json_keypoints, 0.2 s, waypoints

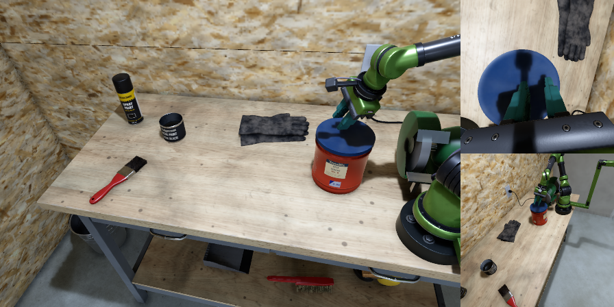R 252 -169 213, 29 -27 -92, 36 -86 37, 26. Camera 336 543 737, 23 -70 -68, -97 -24 -8
{"arm": {"points": [216.4, -136.5, 323.3, 243.4, -149.4, 204.8, 260.0, -189.2, 221.9]}}

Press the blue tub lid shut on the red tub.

{"arm": {"points": [216.3, -137.9, 318.6, 243.2, -149.6, 200.0, 260.1, -189.3, 216.8]}}
